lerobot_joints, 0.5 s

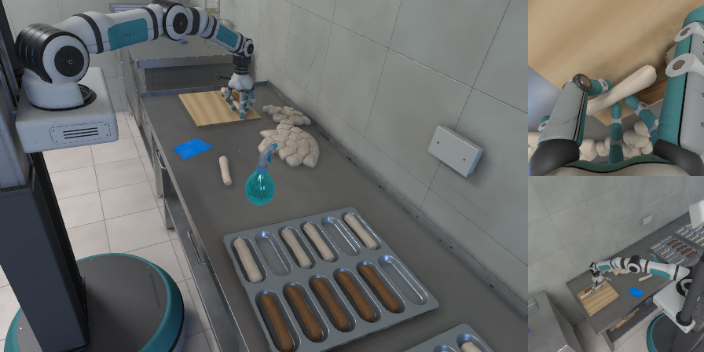R joints -32 79 38 -1 63 32, 684 386 789, 0 -1 -100, 100 0 0, 32, tips 0 -24 146, 111 -36 131, 14 20 146, -14 20 146, -113 -37 129. Torso joints 700. Base. Camera 128 -948 1467, 38 72 -58, 91 -41 8
{"j1.pos": -31.8, "j2.pos": 79.5, "j3.pos": 37.8, "j4.pos": -0.5, "j5.pos": 62.8, "j6.pos": 32.2, "grip.pos": 20, "thumb_x.pos": 0.0, "thumb_y.pos": -24.0, "thumb_z.pos": 146.5, "index_x.pos": 111.3, "index_y.pos": -35.9, "index_z.pos": 130.7, "middle_x.pos": 14.1, "middle_y.pos": 19.5, "middle_z.pos": 146.3, "ring_x.pos": -13.7, "ring_y.pos": 19.6, "ring_z.pos": 146.2, "little_x.pos": -112.5, "little_y.pos": -36.8, "little_z.pos": 129.3, "t1.pos": 699.6, "forward.pos": 0.0, "left.pos": 0.0, "turn_left.pos": 0.0}

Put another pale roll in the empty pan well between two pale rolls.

{"j1.pos": -31.8, "j2.pos": 79.4, "j3.pos": 37.8, "j4.pos": -0.5, "j5.pos": 62.8, "j6.pos": 32.3, "grip.pos": 13, "thumb_x.pos": 0.0, "thumb_y.pos": -18.4, "thumb_z.pos": 146.5, "index_x.pos": 114.1, "index_y.pos": -37.0, "index_z.pos": 127.8, "middle_x.pos": 10.0, "middle_y.pos": 14.0, "middle_z.pos": 146.5, "ring_x.pos": -10.4, "ring_y.pos": 14.9, "ring_z.pos": 146.4, "little_x.pos": -112.5, "little_y.pos": -36.8, "little_z.pos": 129.4, "t1.pos": 699.6, "forward.pos": 0.0, "left.pos": 0.1, "turn_left.pos": 0.0}
